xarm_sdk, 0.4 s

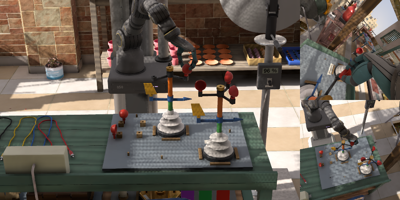R 557 255 1171, 1 -1 -100, 42 91 -1, 20, tips 13 22 104, 18 53 105, 3 58 106. Base. Camera 2282 200 1891, -89 -4 -45, -3 100 -3
arm.set_servo_cartesian([556.8, 255.2, 1170.6, -179.6, 1.0, 154.9])
arm.set_gripper_position(215)
arm.move_thumb(13.3, 22.4, 104.1)
arm.move_index(18.1, 53.1, 104.9)
arm.move_middle(2.9, 57.7, 105.9)
base.move(0.0, 0.0, 0.0)

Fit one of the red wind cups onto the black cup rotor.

arm.set_servo_cartesian([528.3, 263.7, 1170.8, -179.8, 0.9, 180.1])
arm.set_gripper_position(56)
arm.move_thumb(12.4, 30.8, 102.0)
arm.move_index(17.7, 51.8, 104.6)
arm.move_middle(3.8, 47.0, 101.9)
